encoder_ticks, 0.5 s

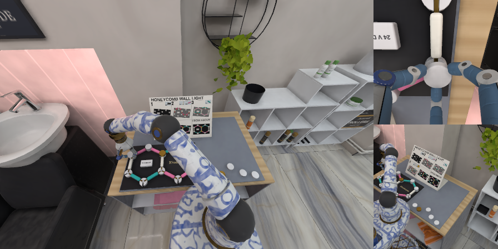R joints -36 58 29 65 -28 63 5, 434 462 63, 0 0 -100, 49 87 0, 34, tips 0 -23 145, 24 14 146, -21 13 146. Torso joints 505. Base. Head -4 47. Camera 19 146 748, 68 -5 -73, -7 -100 0
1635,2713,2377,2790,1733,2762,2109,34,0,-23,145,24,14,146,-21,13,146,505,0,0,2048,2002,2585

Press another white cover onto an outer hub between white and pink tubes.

1640,2716,2375,2795,1730,2753,2105,20,0,1,133,-8,-6,126,11,-5,125,505,0,0,2048,2000,2584
